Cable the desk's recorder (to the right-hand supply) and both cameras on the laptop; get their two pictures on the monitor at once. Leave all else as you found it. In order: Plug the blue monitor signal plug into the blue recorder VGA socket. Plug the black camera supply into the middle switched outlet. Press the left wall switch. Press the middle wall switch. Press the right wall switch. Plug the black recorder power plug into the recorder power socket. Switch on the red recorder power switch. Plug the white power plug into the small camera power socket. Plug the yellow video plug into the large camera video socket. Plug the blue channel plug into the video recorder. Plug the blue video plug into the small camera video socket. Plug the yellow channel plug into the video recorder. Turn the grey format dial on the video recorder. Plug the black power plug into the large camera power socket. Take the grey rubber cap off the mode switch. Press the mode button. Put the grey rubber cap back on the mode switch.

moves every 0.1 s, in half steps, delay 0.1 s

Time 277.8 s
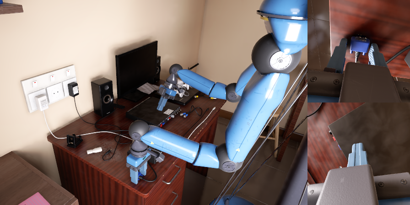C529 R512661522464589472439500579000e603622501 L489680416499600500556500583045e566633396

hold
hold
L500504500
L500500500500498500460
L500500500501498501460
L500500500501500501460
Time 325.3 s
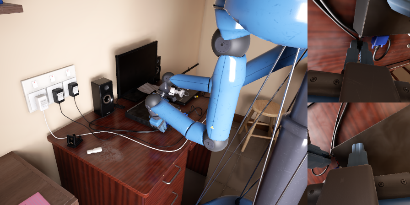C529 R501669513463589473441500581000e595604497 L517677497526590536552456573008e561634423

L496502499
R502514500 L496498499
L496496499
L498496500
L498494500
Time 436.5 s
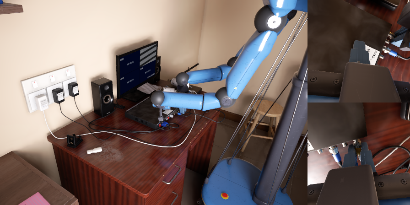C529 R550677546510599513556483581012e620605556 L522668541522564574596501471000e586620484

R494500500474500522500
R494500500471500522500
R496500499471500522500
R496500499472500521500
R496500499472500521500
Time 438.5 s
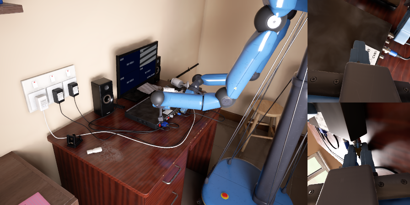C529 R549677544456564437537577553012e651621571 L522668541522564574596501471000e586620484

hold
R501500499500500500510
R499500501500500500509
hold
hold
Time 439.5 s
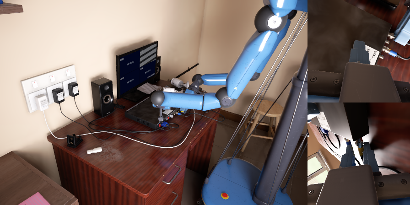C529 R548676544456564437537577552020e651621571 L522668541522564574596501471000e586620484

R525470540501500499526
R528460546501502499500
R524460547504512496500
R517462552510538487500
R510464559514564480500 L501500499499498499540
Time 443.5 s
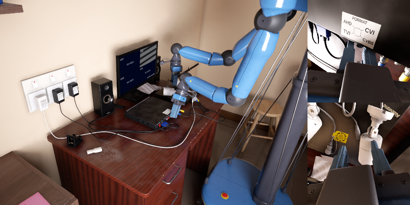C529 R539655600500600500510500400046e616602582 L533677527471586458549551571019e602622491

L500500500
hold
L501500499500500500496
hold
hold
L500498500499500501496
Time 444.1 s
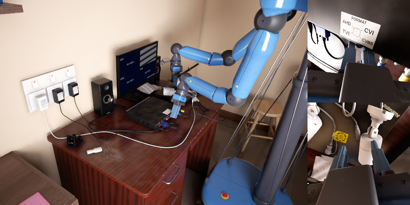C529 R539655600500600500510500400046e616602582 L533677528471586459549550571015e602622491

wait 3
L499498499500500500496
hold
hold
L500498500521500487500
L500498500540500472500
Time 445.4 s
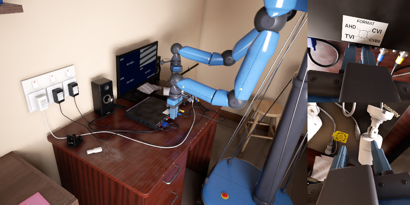C529 R539655600500600500510500400046e616602582 L533677528504600505557494582014e601623486

L499498499544500468500
L499498499544500468500
L499498499547500468500
L499498499547498468500
L499498499542498471500
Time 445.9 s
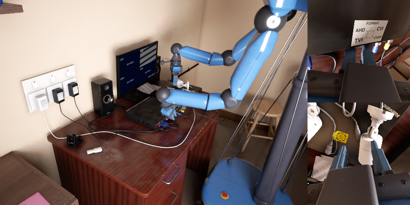C529 R539655600500600500510500400046e616602582 L534677529534581549547441566014e593621484

L497498497525500482500
L497498497
L497498497500500500500
hold
hold
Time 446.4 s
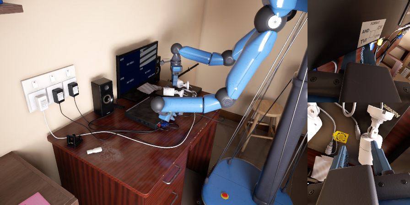C529 R539655600500600500510500400046e616602582 L534677529542568560539426555014e586620483

L499498499500500500510
L499498499500500500505
hold
hold
L500502497494500503500
L501504499468500522500
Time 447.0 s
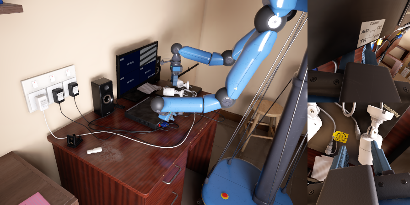C529 R539655600500600500510500400046e616602582 L533676528542568560539427556019e586620483

L501504499442500541500
L501502499431500550500
L500500497428500550500
L499500499428500550500
L497500497429500551500
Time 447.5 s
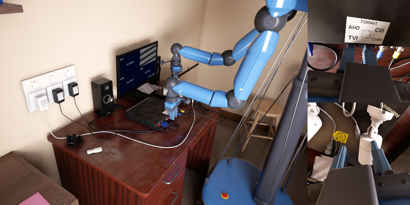C529 R539655600500600500510500400046e616602582 L533677528507599509557488581019e599622485

L497498497429500551500
L497498497433500547500
L499496499458500529500
hold
hold
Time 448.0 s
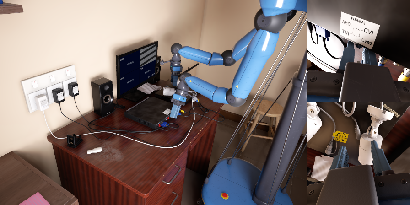C529 R538655600500600500510500400046e616602582 L533677528471586458549551570019e602622491

hold
L500500500500500500500
L500500500500500500496
hold
L500498500500500500496
hold
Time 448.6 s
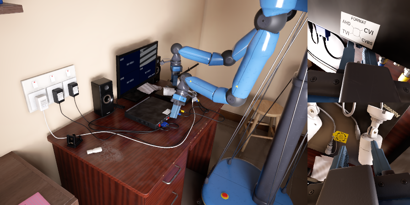C529 R539655600500600500510500400046e616602582 L533677527471586458549551571019e602622491

L500500500500500500496
hold
L500500500500500500496
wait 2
L500500500521500487500
L500500500542500471500
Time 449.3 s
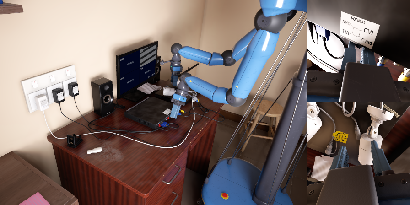C529 R539655600500600500510500400046e616602582 L533677528471586458549551571014e602622491

L500500500549500466500
L500500500547500468500
L500500500546500469500
L500500500544500468500
L500500500544500468500
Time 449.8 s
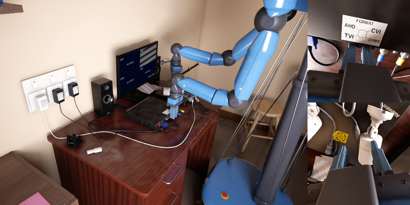C529 R539655600500600500510500400046e616602582 L533677528500600501557499582014e601623486

L500500500544500468500
L500500500546500466500
L500500500547500468500
L500500500546498469500
L499500499542500471500
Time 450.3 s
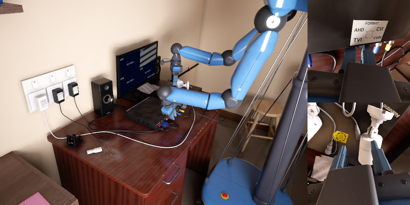C529 R539655600500600500510500400046e616602582 L534677528531584545548445568015e593621484

L499498499525500482500
hold
L499500499500500500500
hold
hold
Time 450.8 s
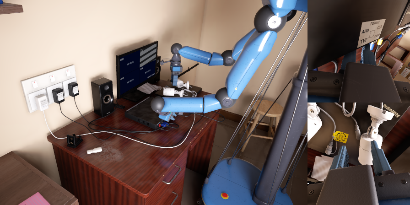C529 R539655600500600500510500400046e616602582 L534676529542567561539426555014e586620483

L499500499500500500510
L499500499499500501505
hold
hold
hold
L500500497
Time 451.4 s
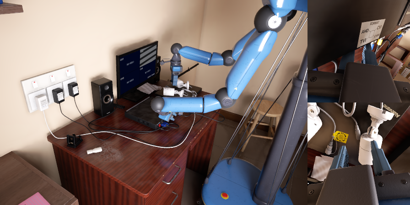C529 R539655600500600500510500400046e616602582 L533676529542568561539426555019e586620483

L500502497494500503500
L500504497468500519500
L500504497440500540500
L501502499431500550500
L501500499429500551500
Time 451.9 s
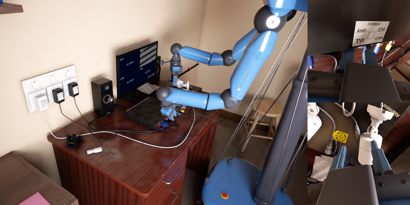C529 R538655600500600500510500400046e616602582 L533677528526590536552456573020e593621484

L499500499428500550500
L497500497428498550500
L496500496429500551500
L497498497433500547500
L499496499458500529500
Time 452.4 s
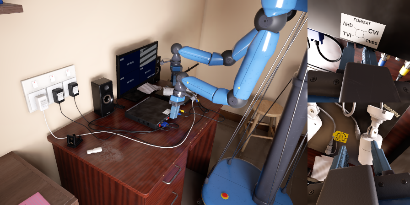C529 R538655600500600500510500400046e616602582 L533677527479593469553537576019e602623488

L500496500486500512500
hold
hold
L500500497501500499496
hold
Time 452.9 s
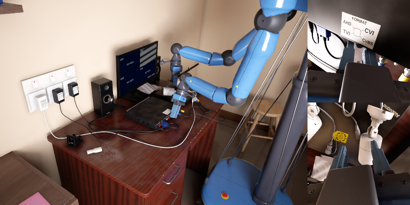C529 R538655600500600500510500400046e616602582 L533677527470586458549551571019e602622491

L500500500
hold
L500500500500500500496
hold
hold
hold
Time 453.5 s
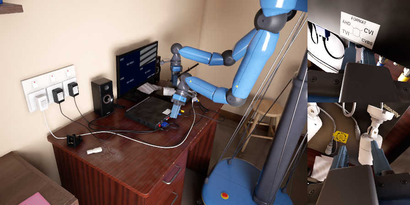C529 R539655600500600500510500400046e616602582 L533677528471586459549550571015e602622491

L500500500518500487496
L500500500540500472500
L500500500547500468500
L500500500546500469500
L500500500543500469500
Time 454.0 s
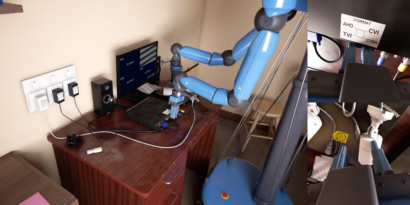C529 R539655600500600500510500400046e616602582 L533677528490599486556517581014e602623488

L500500500543500469500
L500500500544500468500
L500500500544500468500
L499500499546500469500
L499500499546500469500
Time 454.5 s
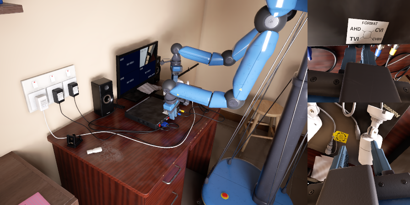C529 R539655600500600500510500400046e616602582 L533677528521593530553463576014e597622485

L499500499544500468500
L499498499539500471500
L499498499524500484500
L499500499507498496500
hold
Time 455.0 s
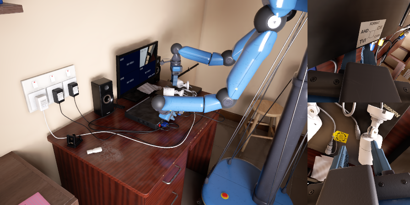C529 R538655600500600500510500400046e616602582 L534677529541570559540428557014e587620483

hold
L497500497500500500510
L497500497499500501507
L497500497499498504500
L496498496500496506500
L490484488500494506500
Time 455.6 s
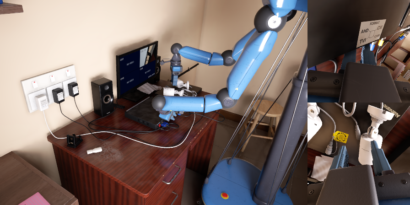C529 R539655600500600500510500400046e616602582 L534677529539570559541429558014e588620483

L483466481500492508530
L484456479502492510500
L497456486500498514500
L531462505492518526500
L567470525485540536500
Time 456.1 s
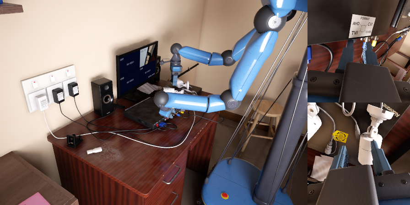C529 R538655600500600500510500400046e616602582 L531669525530573561544433560027e593621481

L584472536481552537500
L587474539481556537500
L586480540483556536500
L586486540483558536500
L585496542485560533500
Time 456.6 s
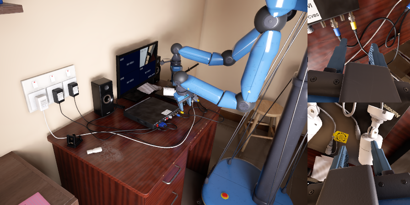C529 R539655600500600500510500400046e616602582 L552661534522591534586465537045e610623480

L585504547489562529500
L585512550488564524500
L583518549485564522500
L583520549482562522500
L578518546481556520500
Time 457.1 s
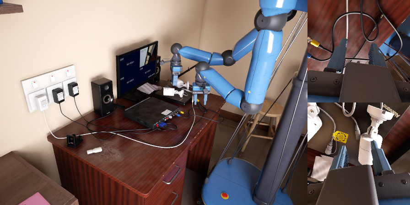C529 R539655600500600500510500400046e616602582 L576663547508599510598494482045e614623476

L549510530489534512500
L516502509497512503500
L500500500
hold
R500500500500500500473 L499502501499500499473
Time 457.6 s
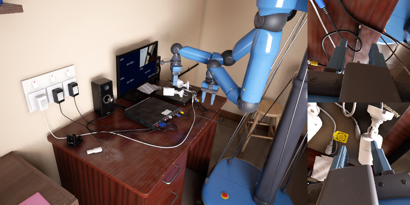C529 R539655600500600500510500400046e616602582 L587665553499600500590501455045e612624479

R502504510501502499500 L503508508
R505510518500504497500 L505516513501500499500
R505510521500504497500 L506518514
R505510521500504497500 L506518514
R505514515 L506518514
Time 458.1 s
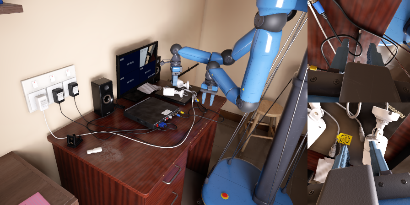C529 R539657603502600500507500400034e615602583 L587668555500600500590500455031e612624481

R503520511501502499500 L506518514
R502526507 L506520511501502499500
R500532503 L503524508
R501536501 L500526503
R501534499 L500526500
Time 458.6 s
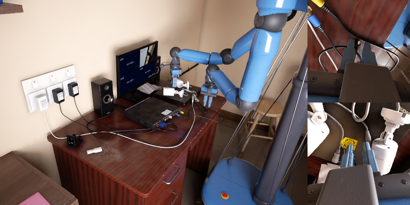C529 R540663606503600500506500400019e615601584 L589674559501600501589500455018e611623482

R501528496 L497520492
R500520492 L493512485
R500510486 L491504480
R501502482 L490502479
R502500480 L492506482
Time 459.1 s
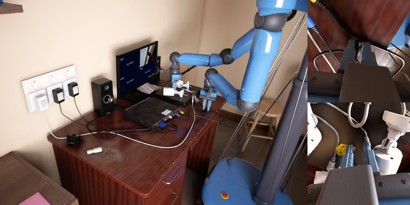C529 R540670605503600501506500400019e615601584 L587679556501600501589500455018e612624480

R502498480 L494510489
hold
R500502497 L498510493
R499508499
R499514499
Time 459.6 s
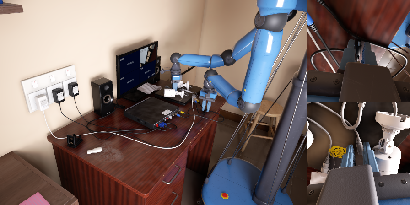C529 R540670601503600501506500400019e616602582 L586679554501600502589500455018e613623478

R500518500
R499514501
R499508499
R499502499
hold
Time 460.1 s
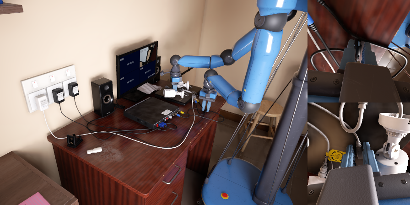C529 R540674601503600500506500400019e615601582 L586679554502600502589499455018e613624478

hold
R501500501499504501500 L498508493506494500500
R503500500499506501500 L498508493515488495500
R503500500 L500508494517486494500
R501500499500502500500 L500506494517488494500
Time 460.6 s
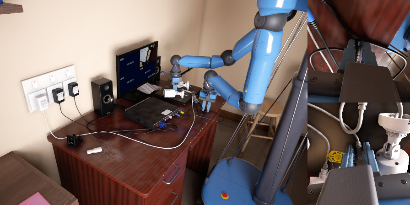C529 R541674601502600500503500400019e616602582 L586679554504600509591500459018e614623475

R500500500 L497506492
L497508486503498500500
L495508485
L495508485496500499500
L495510487486498503500
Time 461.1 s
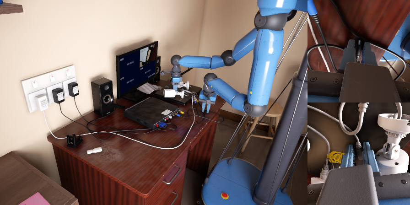C529 R541674601502600500502500400019e616602582 L586679552506598518593501464017e617623470

L497510492479498508500
L498512493475500509500
L498514493475500509500
L498514493483500506500
L498516493492500503500
